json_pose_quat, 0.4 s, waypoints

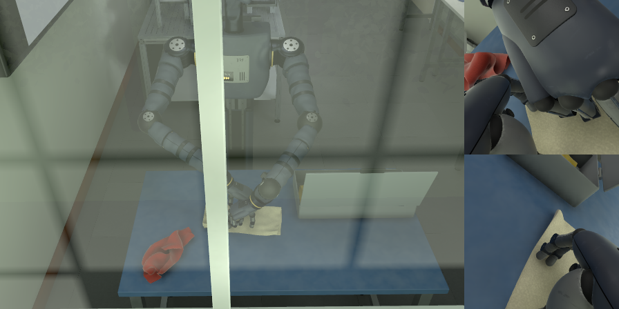R 498 45 16, 0 -1 -100, 4 100 -1, 66, tips 15 6 125, 24 87 126, 6 87 125, -10 40 66, -21 39 60. L 592 41 16, 0 1 -100, 4 100 1, 66, tips 15 -6 124, 24 -87 125, 6 -87 125, -10 -40 66, -22 -39 60. Base. Camera 1820 89 1272, -80 -5 -60, -5 100 -2
{"right": {"position": [0.498, 0.045, 0.016], "rotation": [0.000, 0.021, 1.000, -0.005], "gripper": 0.066, "thumb": [0.015, 0.006, 0.125], "index": [0.024, 0.087, 0.126], "middle": [0.006, 0.087, 0.125], "ring": [-0.010, 0.040, 0.066], "little": [-0.021, 0.039, 0.060]}, "left": {"position": [0.592, 0.041, 0.016], "rotation": [0.001, -0.019, -1.000, -0.006], "gripper": 0.066, "thumb": [0.015, -0.006, 0.124], "index": [0.024, -0.087, 0.125], "middle": [0.006, -0.087, 0.125], "ring": [-0.010, -0.040, 0.066], "little": [-0.022, -0.039, 0.060]}, "base": [0.000, 0.000, 0.000]}

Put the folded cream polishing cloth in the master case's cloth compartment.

{"right": {"position": [0.498, 0.045, 0.012], "rotation": [0.000, 0.022, 1.000, -0.007], "gripper": 0.061, "thumb": [0.015, 0.010, 0.125], "index": [0.024, 0.083, 0.126], "middle": [0.006, 0.082, 0.126], "little": [-0.021, 0.039, 0.059]}, "left": {"position": [0.593, 0.041, 0.014], "rotation": [0.001, -0.019, -1.000, -0.007], "gripper": 0.060, "thumb": [0.015, -0.012, 0.124], "index": [0.024, -0.082, 0.125], "middle": [0.006, -0.082, 0.125], "little": [-0.021, -0.039, 0.059]}}
